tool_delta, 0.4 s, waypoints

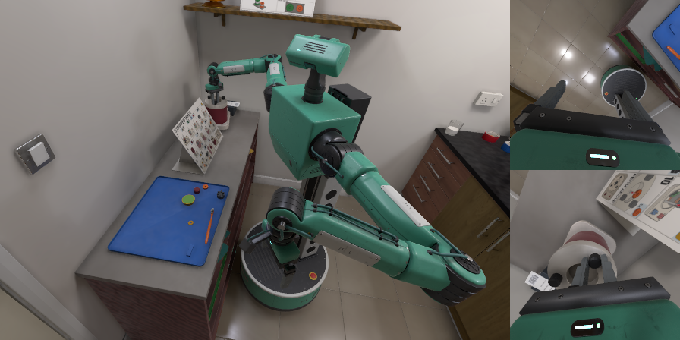R -224 692 1558, 0 100 1, -75 1 -66, 24. L 90 586 341, 0 100 0, -37 0 93, 110. Base. Camera 900, 4 63 77, 100 -7 0

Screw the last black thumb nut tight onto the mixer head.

R500501500500501603476 L500500500 B500500500
